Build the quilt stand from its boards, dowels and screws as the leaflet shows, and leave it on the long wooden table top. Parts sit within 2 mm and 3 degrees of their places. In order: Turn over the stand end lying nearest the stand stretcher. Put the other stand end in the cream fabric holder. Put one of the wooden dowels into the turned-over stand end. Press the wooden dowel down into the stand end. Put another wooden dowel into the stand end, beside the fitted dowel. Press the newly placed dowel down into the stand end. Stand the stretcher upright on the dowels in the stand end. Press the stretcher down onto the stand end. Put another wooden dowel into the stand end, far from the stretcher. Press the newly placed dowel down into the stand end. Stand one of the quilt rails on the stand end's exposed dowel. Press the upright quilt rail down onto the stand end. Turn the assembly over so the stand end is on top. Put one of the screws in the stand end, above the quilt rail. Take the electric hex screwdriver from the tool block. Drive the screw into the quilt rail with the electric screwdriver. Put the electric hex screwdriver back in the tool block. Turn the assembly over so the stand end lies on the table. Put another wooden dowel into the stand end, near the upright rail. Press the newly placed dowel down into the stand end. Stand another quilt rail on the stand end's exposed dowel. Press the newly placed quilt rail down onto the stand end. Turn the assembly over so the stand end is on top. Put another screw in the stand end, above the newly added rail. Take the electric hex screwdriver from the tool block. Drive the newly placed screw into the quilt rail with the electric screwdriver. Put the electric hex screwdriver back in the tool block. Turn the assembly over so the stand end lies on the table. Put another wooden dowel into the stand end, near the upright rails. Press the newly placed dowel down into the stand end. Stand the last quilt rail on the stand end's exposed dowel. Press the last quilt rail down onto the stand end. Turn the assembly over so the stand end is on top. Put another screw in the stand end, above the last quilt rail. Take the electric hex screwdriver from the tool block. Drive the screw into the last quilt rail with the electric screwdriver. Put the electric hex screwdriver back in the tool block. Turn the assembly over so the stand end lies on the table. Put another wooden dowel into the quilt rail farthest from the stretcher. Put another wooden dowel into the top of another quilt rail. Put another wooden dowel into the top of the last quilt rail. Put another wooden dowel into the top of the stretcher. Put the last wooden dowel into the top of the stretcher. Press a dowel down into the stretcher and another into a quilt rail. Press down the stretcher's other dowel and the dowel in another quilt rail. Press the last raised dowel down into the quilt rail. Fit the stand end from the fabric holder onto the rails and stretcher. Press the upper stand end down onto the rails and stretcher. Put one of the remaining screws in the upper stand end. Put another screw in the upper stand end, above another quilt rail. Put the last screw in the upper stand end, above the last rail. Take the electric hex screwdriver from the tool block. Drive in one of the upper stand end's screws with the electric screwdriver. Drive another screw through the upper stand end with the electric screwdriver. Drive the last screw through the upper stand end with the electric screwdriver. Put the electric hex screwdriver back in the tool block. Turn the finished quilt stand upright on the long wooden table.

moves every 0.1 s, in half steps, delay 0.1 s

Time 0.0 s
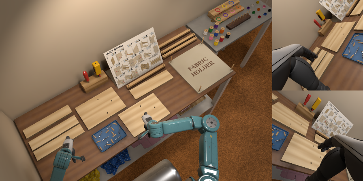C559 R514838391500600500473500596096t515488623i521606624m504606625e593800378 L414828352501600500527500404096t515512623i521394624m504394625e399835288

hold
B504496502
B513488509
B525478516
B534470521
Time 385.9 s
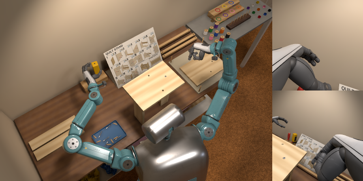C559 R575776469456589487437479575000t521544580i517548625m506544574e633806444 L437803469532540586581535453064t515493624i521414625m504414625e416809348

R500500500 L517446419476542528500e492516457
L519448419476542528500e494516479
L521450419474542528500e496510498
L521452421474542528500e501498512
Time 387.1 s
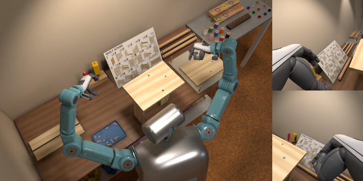C559 R576776469456589487437479575000t521544580i517548625m506544574e633806444 L449777422542588521503521402064t515493624i521414625m504414625e420802353

hold
hold
hold
L500500502
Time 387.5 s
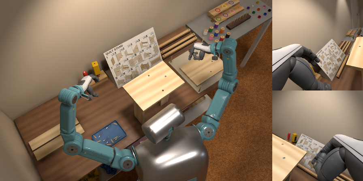C559 R576776469456589487437479575000t521544580i517548625m506544574e632806444 L449776421542589519501520402064t515493624i521414625m504414625e421801353

B500497501
B500487503
B500473506
B500460508
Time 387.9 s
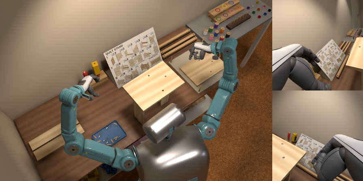C559 R579776470457589487436479574000t521544580i517548625m506544574e637806447 L452776421542589520502521402064t515493624i521414625m504414625e426801354

B501450511
B501444513
B501440514
B501440513
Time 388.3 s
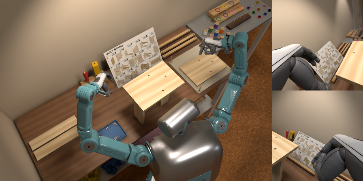C559 R596776480457589485433479572000t521544580i517548625m506544574e654806459 L472776427541589521506520402064t515493624i521414625m504414625e447801358

B501443512
B501450511
B501459510
B501471507
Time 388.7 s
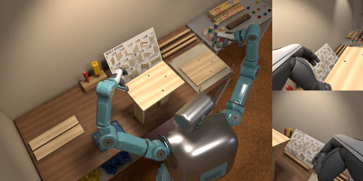C559 R613776491457589484431479569000t521544580i517548625m506544574e671806471 L490776433540589522509520403064t515493624i521414625m504414625e467801363

B500485503
hold
L494500497500500500500
hold
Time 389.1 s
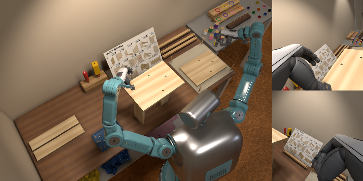C559 R615776492457589484430479569000t521544580i517548625m506544574e674806473 L492776433540589523510520403064t515493624i521414625m504414625e470801364

hold
hold
hold
hold
hold
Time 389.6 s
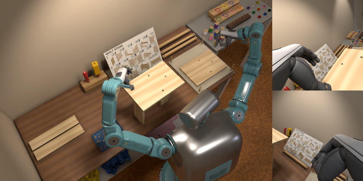C559 R615776492457589484431479569000t521544580i517548625m506544574e674806472 L493776434540589522510520403064t515493624i521414625m504414625e470801364

hold
Rt499501507i499509502m500500504
Rt498494527i499523505m499504522
Rt496470542i500543503m498526543
Rt495447534i501544498m499552544
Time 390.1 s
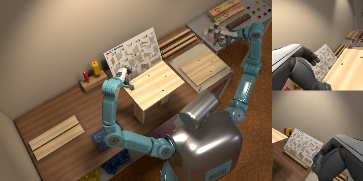C559 R615776492457589484431479569007t519537607i516571629m505548598e674806473 L493776434540589523510520403064t515493624i521414625m504414625e471801364

Ri504532496m500551528
Rt498471500m500534508
Rt499489498i503511497m500517500
Rm500510499
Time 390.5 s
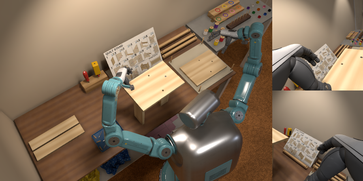C559 R615776492457589484431479569096t515490624i520602625m505600626e674806473 L493776434540589523510520403064t515493624i521414625m504414625e471801364

hold
Rt500499500
hold
R494502503500502502500
R483504509500504504500
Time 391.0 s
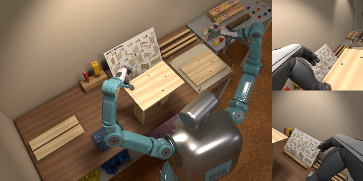C559 R615776492457589484431479569096t515487623i521606624m505606625e674806473 L493776434540589523510520403064t515493624i521414625m504414625e471801364

R471506516499508506500e502504502
R456510522499512508500e502506502
R443516527499514512500e506510503
R431526534499516516500e508516505
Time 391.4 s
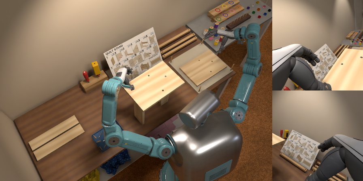C559 R607777496452587486436476574096t515488623i521606624m505606625e674808473 L493776434540589523510520403064t515493624i521414625m504414625e471801364

R423532536498516518500e508518505
R417542533496514520500e508518505
R411554529494510522500e510522505
R410568522492506525500e514528505
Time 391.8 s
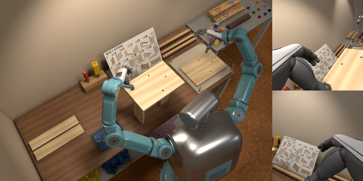C559 R588786504439578490449470581096t515488623i521606624m505606625e675812474 L492776434540589522510520403064t515493624i521414625m504414625e471801364

R411578512490502527500e514530505
R414588499486496527500e514528503
R421596483481492529500e516528501
R432602468476488528500e516528499
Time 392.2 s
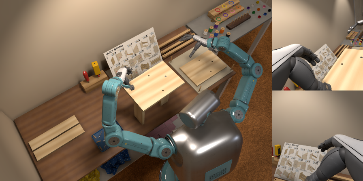C559 R571801504427566483453469583096t515488623i521606624m505606625e678817475 L492776434540589523510520403064t515493624i521414625m504414625e470801364

R446600453469486529500e516526499
R459594442465484529500e516526499
R473586435463482529500e518528498
R486576433462482527500e514522497
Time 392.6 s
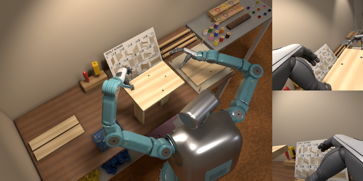C559 R560823491418540460449479584096t515488623i521606624m505606625e681823475 L492776434540589522510520403064t515493624i521414625m504414625e471801364

R496562433460484525500e512520497
R501550438462484523500e510520499
R507538444466486519500e508518497
R510528453471490516500e506514499
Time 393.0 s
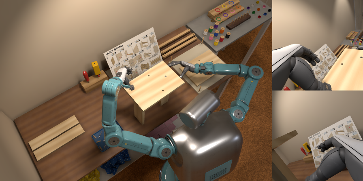C559 R560832479418516445443492582096t515488623i521606624m505606625e684827474 L492776434540589523510520403064t515493624i521414625m504414625e470801364

R509518463475492512500e504512498
R506512474483494509500e506504499
R503506486492496505500
R501502494
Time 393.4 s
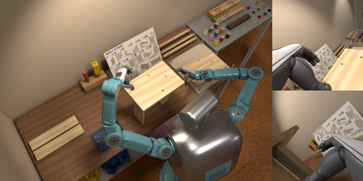C559 R562835472420501440440500580096t515488623i521606624m505606625e685828474 L493776434540589523510520403064t515493624i521414625m504414625e471801364

hold
hold
Rt500506501i500496501m500496500 L484516503495494494500t500504500i500496500m500496500
R500500500500500498500t500511501i500491501m500490500 L468534503487488485500t500509500i500491500m500490500
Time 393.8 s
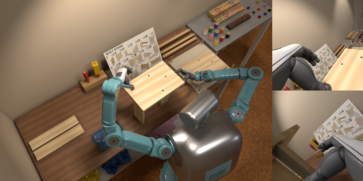C559 R562835472421500439439500579096t515488623i521605624m505606625e685828474 L492776434540589522510520403064t515493624i521414625m504414625e470802364

R498500500t500513501i500488500m500488500 L449554506480482478500t500514500i500486500m500485500
Rt500511501i500491499m500488500 L437568507474478472500t500516498i500487500m500484500
Ri500491499m499488500 L431580506471474467500
Ri500488500m499488500 L428588502469470467500i500495499
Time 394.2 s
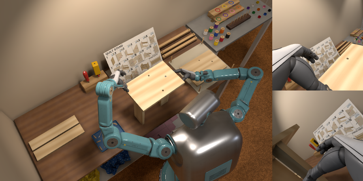C559 R562835472421501439439500579074t515503627i521592625m505592625e685828474 L482788435553584515526501403096t515509624i521397625m504397625e467809362

Rt500502498i500487500m500488500 L428592494467470467500t500502500
Rt500507499i500487500m500488500 L433596490467470467500
Rt500510499i500495500m500495500 L437596485467468467500e488534475
Rt500511500i501495500m500495500 L439598481465468469500
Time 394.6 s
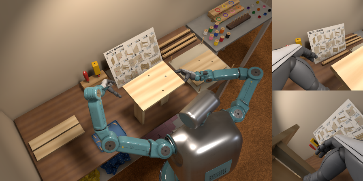C559 R561835472421501439439500579054t515508624i521576625m504577625e685828474 L468807433569571510542471414096t515512623i521394624m504394625e464817358

Rt500506500i501500500m500499500 L444594475467468469500
Rt501509499i500492499m500495499 L454590474467468469500
Rt500501500i500499500m500498500 L477570482469470467500
Rt500501500m500500501 L503548492471472463500
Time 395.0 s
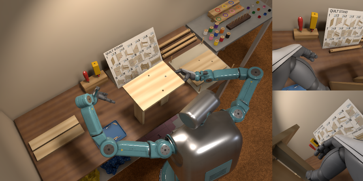C559 R561835472421501439439500579038t516519624i521571625m504573625e685828474 L458827428584554513549438439096t515512623i521394624m504394625e462824354

Rt501516497i500492498m500495499 L524528502473474460500
Rt500502500i500501500m501500500 L534518505476476458500
Rt500507499i500497500m500498499 L538512505474478458500
Rt499494502i500506502m500503501 L538512505472476457500
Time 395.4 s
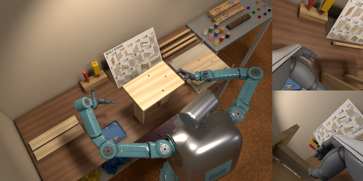C559 R561835472421501439439500579030t516525623i521569624m504571625e685828474 L463831429592533519538417458096t515512623i521394624m504394625e462827353

Ri500503501 L536510503469478459500
L534510501467478459500
Rt500498500 L532510499465480459500
L532510499463480461500
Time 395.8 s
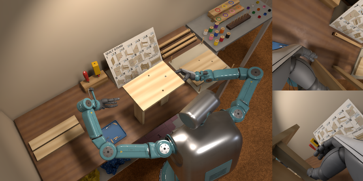C559 R561835472421501439439500579037t515521625i521573626m504573626e685828474 L471832430595510530515402484096t515512623i521394624m504394625e461830351

L530510497461482463500e499504492
L529510494459484462500e499498492
L527508494459486464500e501500494
L527508492459486466500e501508494
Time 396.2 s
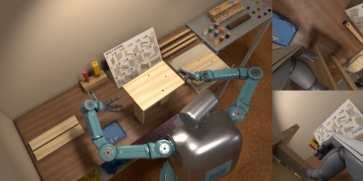C559 R561835472421501439439500579038t515520624i521573626m504573626e685828474 L477833429591494541488402513096t515512623i521394624m504394625e462830349

L527506490459488468500
L525506490457490468500
L523508488455490468500
L523508488453492468500
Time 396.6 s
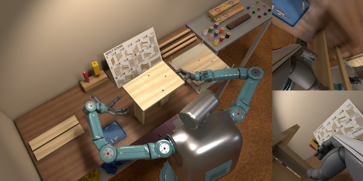C559 R562835472421501439439500579038t515520624i521573626m504573626e685828474 L482834428585488552464416540096t515512623i521394624m504394625e461832348

L523504486452494470500
L525504484450496470500
L524504482450498472500
L522504482450498472500
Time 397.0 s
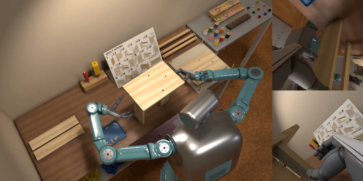C559 R562835472421501439439500579038t515520624i521573626m504573626e685828474 L487835425579489560445445563096t515512623i521394624m504394625e462834346

L520502482450500474500
L520500482450502474500
L517498483456504476500
L513500485465504481500
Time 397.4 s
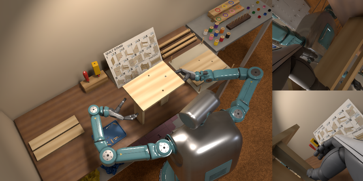C559 R561835472421501439439500579038t515520624i521573626m504573626e685828474 L491836421578496562438482577096t515512623i521394624m504394625e462835345

L509500489475502488500
L505498492485502493500
hold
hold
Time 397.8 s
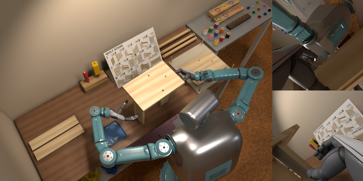C559 R561835472421501439439500579038t515520624i521573626m504573626e685828474 L493836419579500561439500579096t515512623i521394624m504394625e462836344

L500500500500500500500
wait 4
L500502502
hold
hold
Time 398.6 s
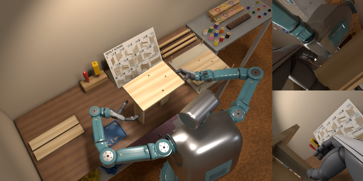C559 R561835472421501439439500579038t515520624i521573626m504573626e685828474 L493836419579500561439500579096t515512623i521394624m504394625e462836345

hold
R483498485500500502500 L511498509
R464498471 L525498518e497490508
R451500464 L532500525
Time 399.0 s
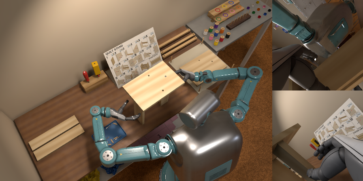C559 R558835469421500439439500579038t515520624i521573626m504573626e681825476 L495836421579500561439500579096t515512623i521394624m504394625e462835345

R449502462 L534498525
R457502468 L530500521
R470500479 L521500516
R485500489
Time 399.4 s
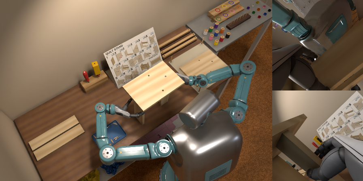C559 R549835462421500439439500579038t515520624i521573626m504574626e669816478 L501836426579500561439500579096t515512623i521394624m504394625e461834348

L504500502
hold
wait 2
R500498500t500506500i500494500m500494500 Lt500490501i500505501m500506500
Li500511501m500512500
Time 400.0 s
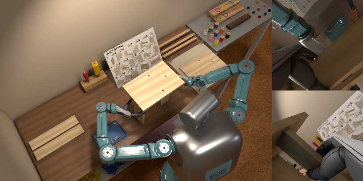C559 R549835462421500439439500579036t515521624i521572626m504572626e668815478 L502836426579500561439500579096t515510624i521396625m504395625e461834348

Ri500494500m500494500 Lt500492501i500512501m500512500
Rt500505500i500494500m500494500 Lt500499500i500502500m500505500
Rt500504500i500494500m500494500 Lt500488501i500504501m500501500
Rt500504500i500493500m500494500 Lt501468501i500515502m500507500
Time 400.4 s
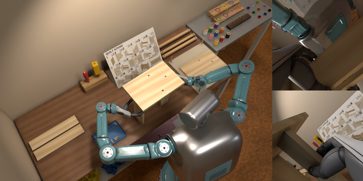C559 R549835462421500439439500579021t515528625i521563626m504564626e668815478 L502836426579500561439500579087t515505624i521403625m504403625e461834348

Rt500505500i500493500m500494500 L500498502t502452496i499528501m500514500
Rt500505500i500498500m500494500 Lt503450493i499532500m500517499
R500500500t500502499i500497499m500499499 Li499533499m500519499
Rt502517494i499487495m500495497
Rt504533486i498477490m500489494
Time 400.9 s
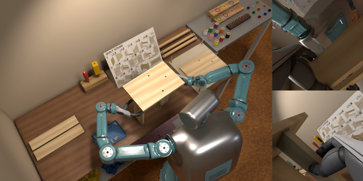C559 R548835462421500439439500579013t515531624i521559626m504560625e668815479 L502836426579500561439500579083t515501624i521403625m504402625e461834349

Rt505542478i498471485m501485492
hold
Rt505541478i497471485m501485493 L500500500
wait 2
Rt505539480i497472486m500486493
Rt504537481i497473486
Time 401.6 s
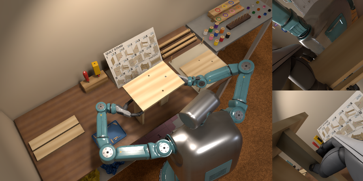C559 R548835462420500439439500580011t516532624i522558626m504559625e668815478 L502836426579500561439500579083t515501624i521403625m504402625e461834349

R500498500t504535483i497475488m500487494 L502498500
R500486500t504534484m500488494 L502486500
R500468500t504533485i497476489 L500470500
R500450500498500500500i497477489 L500450500498500496500
R500442500494500497500t504532486m501489495 L500440500495500494500
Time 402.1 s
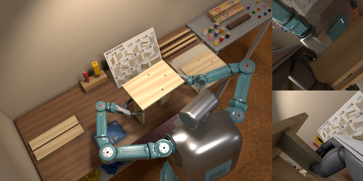C559 R548829462421500439439502579011t515532624i520559626m503559625e669812477 L501829426579500561439502579083t518501624i522403625m505403625e461833349

R498454502485500491500 L498454504485500489500
R494472505477500482500 L493474507477500482500t499451492
R489490509472500478500 L489490509472500478500
R487496511470500477500 L489496509470500475500
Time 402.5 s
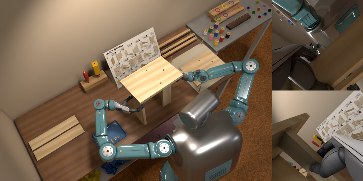C559 R547824463420500439440519578012t514532624i519559626m503559625e669805474 L500825428579500561440519578083t518501624i521403625m504403625e461833351

R487502511468500477500 L489502511470500477500t498451492
R487506513470500477500t505533485i500476489m502488495 L487506513470500477500
R487508513470500477500 L485508515470500477500e499500510
R487508515470500477500 L485510517470500477500t497451492m501518499
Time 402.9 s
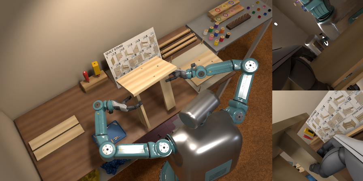C559 R544826466420499439446546570011t516532624i522559626m504559625e666802473 L497826430580500560446546571083t518501624i521403625m504403625e461834353

R487508515470502477500 L487508515470500477500
R485510515470502477500 L487510515470498477500
R485510515470500477500t503532485 L485510515470498477500
R485508515470500477500 L485508515470500477500
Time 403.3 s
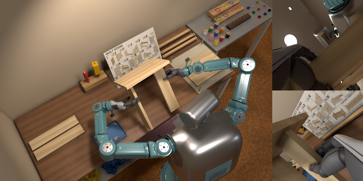C559 R540828470420500440458572555011t516532624i523559626m505559625e661800473 L493829434580500560458572556083t517501624i521403625m505403625e461835354

R487508515470500477500 L487508515470500477500
R487508513470500477500 L487508513470500479500t496451492
R487508511470500479500 L489508511470500479500
R489508509470502479500 L489508511470500479500
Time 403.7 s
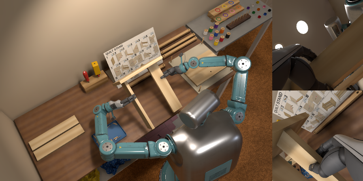C559 R537831473420499440472588537011t516532624i523559626m505559626e654799474 L490831437580500560472589537083t516501624i521403625m505403625e461837354

R491508509470502477500 L489510509470500479500
R489508507470500477500 L491508507470500479500
R492508505470500479500 L492508505470498479500e501500484
R494508503470500479500 L494508503472498480500e502498482
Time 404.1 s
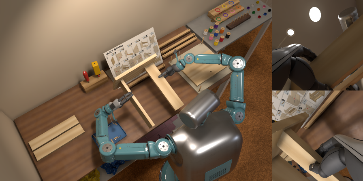C559 R535833474420500441486597519011t516533624i523559626m505559626e647799475 L488833439580500560486597518083t516501624i521403625m505403625e461838352

R496508502470500477500 L496508502472500480500
R496510500470500477500 L496510500470500479500
R496510498470502479500e468502499 L498508498470500479500
R498508496470502479500 L500508496472500480500
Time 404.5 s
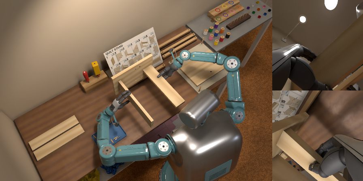C559 R534836475419500441505600494011t517533624i523559626m505559626e640801476 L487836439580500560505600493083t515501624i521403625m504403625e461839347

R501506494470500479500 L501506494472500480500
R501508492470500477500 L501508492470500479500
R503510488470500477500 L503508490470502479500
R505508486470500479500 L505508488472502480500
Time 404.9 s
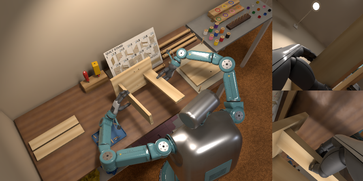C559 R535838473419501441519595474011t517533624i523559626m505559626e634803476 L487838438581500559520594473083t514501624i520403625m504403625e463840340

R505508486470500479500 L507508487472500480500
R505508486470500479500 L507508487471500481500
R508508483468500477500 L507508485471500481500
R510508483468502477500e486512503 L510508483472502480500
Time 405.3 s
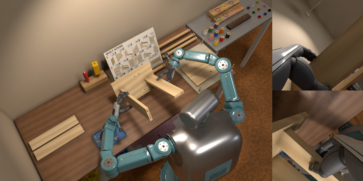C559 R536840470419500441534582454011t517533624i523559626m505559626e630807478 L488840436581500559534582453083t513501624i520403625m504403625e466841331

R510508481470502479500e488508501 L510506481470502479500
R508508481470500479500 L510506481470502479500t502451493i501533500
R510510481468500477500 L510508481472500480500e526508456
R510510481468500477500 L510508481472500480500e524508458
